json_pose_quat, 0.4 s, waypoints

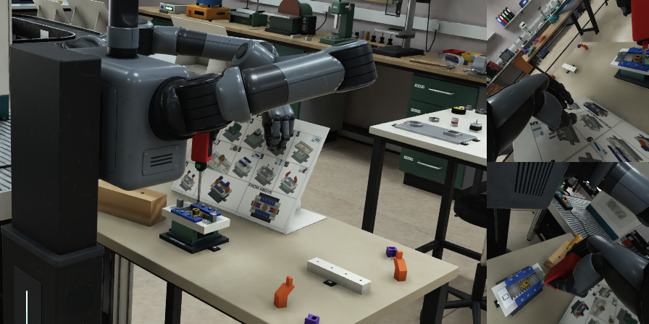R 328 34 262, -1 0 -100, -43 90 0, 35, tips 17 20 123, 26 72 125, 6 72 124, -14 43 56. L 559 5 208, 0 0 -100, 34 94 0, 19, tips 17 -29 123, 25 -64 125, 6 -64 125, -13 -41 67. Base. Camera -892 -1221 734, 71 64 -29, 69 -72 8
{"right": {"position": [0.328, 0.034, 0.262], "rotation": [0.006, 0.223, -0.975, 0.001], "gripper": 0.035, "thumb": [0.017, 0.020, 0.123], "index": [0.026, 0.072, 0.125], "middle": [0.006, 0.072, 0.124], "ring": [-0.014, 0.043, 0.056]}, "left": {"position": [0.559, 0.005, 0.208], "rotation": [0.001, 0.174, 0.985, -0.001], "gripper": 0.019, "thumb": [0.017, -0.029, 0.123], "index": [0.025, -0.064, 0.125], "middle": [0.006, -0.064, 0.125], "ring": [-0.013, -0.041, 0.067]}, "base": [0.000, 0.000, 0.000]}

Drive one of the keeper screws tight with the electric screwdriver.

{"right": {"position": [0.327, 0.033, 0.257], "rotation": [0.008, 0.223, -0.975, 0.003], "gripper": 0.021, "thumb": [0.022, 0.060, 0.108], "index": [0.024, 0.050, 0.119], "middle": [0.006, 0.051, 0.116], "ring": [-0.013, 0.043, 0.056]}, "left": {"position": [0.560, 0.006, 0.208], "index": [0.025, -0.065, 0.125]}}
